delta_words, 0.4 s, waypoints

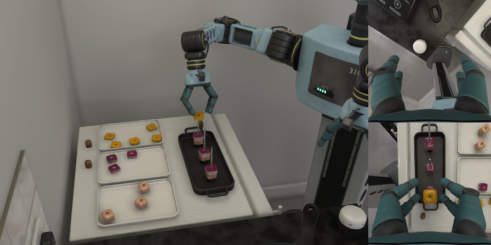R 44 670 1067, 8 91 -40, -98 1 -19, 39, tips 19 -28 131, 19 27 131, -19 28 131, -19 -29 131. L 379 553 700, 0 100 0, -71 0 70, 112, tips 19 66 131, 19 -66 131, -19 -66 131, -19 66 131. Base. Camera 837, -1 56 83, 100 1 0

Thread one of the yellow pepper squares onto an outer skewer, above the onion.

R up 1 near 1 tipaway 0 close 5t500505500i500495500m500494500r500506500 L right 0 tipaway 0 B500500500
